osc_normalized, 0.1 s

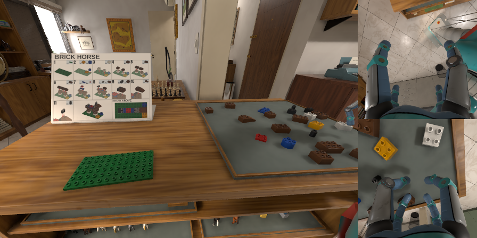R 95 -716 898, 1 0 -100, -99 13 -1, 43, tips 0 -28 123, 28 0 123, 0 28 123, -28 0 123. L 304 326 1307, 0 0 -100, 0 -100 0, 126, tips 0 73 123, 73 0 123, 0 -73 123, -73 0 123. Base. Head -35 28. Camera 150 -53 1099, 72 -51 -46, -58 -82 0

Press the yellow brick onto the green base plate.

[0.019, -0.002, 0.012, 0.000, 0.000, 0.000, 0.32, 0.000, 0.000, 0.000, 0.000, 0.000, 0.000, 0.000, 0.000, 0.000, 0.000, 0.000, 0.000, 0.000, 0.000, 0.000, 0.000, 0.000, 0.000, -1.00, 0.000, 0.000, 0.000, 0.000, 0.000, 0.000, 0.000, 0.000, 0.000, 0.000, 0.000, 0.000, 0.000, 0.000, 0.000, 0.000, 0.000]
